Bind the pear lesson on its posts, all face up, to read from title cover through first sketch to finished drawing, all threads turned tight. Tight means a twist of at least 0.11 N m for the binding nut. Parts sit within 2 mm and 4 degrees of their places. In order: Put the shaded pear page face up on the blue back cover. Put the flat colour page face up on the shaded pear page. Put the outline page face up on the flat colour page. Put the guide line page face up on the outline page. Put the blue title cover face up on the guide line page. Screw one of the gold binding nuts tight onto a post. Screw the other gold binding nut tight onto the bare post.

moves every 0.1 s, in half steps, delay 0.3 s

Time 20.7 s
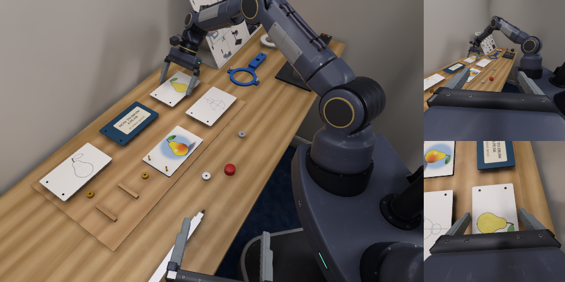C550 R470674456466579449416500555110e533584437 L508605297515515598599501484110e561549231

hold
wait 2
R502496500
R502484500
R503470495500500500490
R506462474
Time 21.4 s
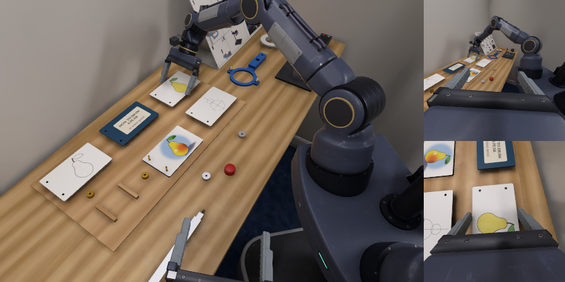C550 R470674456466579449416500555104e533584437 L508605297515515598599501484110e561549231

R510464448
R513476421
R517490401
R519496392
R520498388
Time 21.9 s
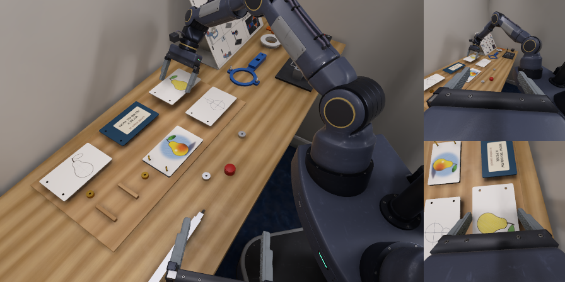C550 R471667449466579449417500555104e535572432 L508605297515515598599501484110e561549231

R519498392
R518498390
R518496390
R519498394
R517500411
